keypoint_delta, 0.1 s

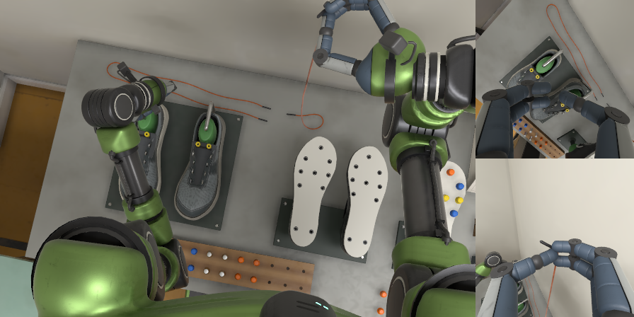R 105 668 286, -68 18 71, 67 -23 70, 0, tips 0 -4 128, 12 5 131, -12 4 130. L -215 1189 285, -8 99 9, 82 2 57, 10, tips 0 14 129, 12 -13 131, -12 -13 131. Base. Camera 1452, -1 99 13, 100 1 0

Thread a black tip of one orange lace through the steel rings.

R499448496500484505500480503t500502499i500497498m500498498 L500500500504500503496500498t500500500i500500500m500500500
